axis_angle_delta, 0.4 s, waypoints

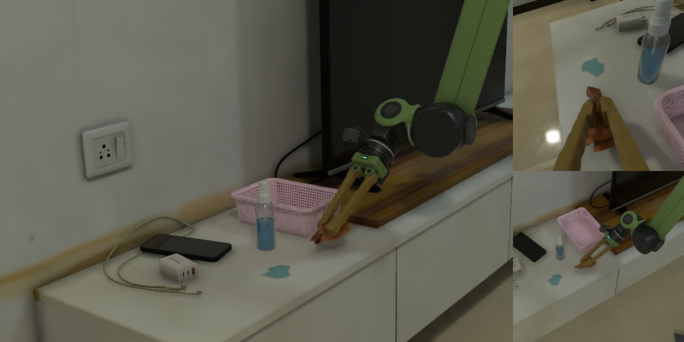R 395 695 52, -45 63 -63, 81 58 0, 3. Camera -997 946 563, 96 -8 -27, -10 -99 -4

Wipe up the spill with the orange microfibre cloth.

position: -2.4 4.6 0.7; rotation: -0.63 -0.10 -0.77 0.6; gripper: 0.0
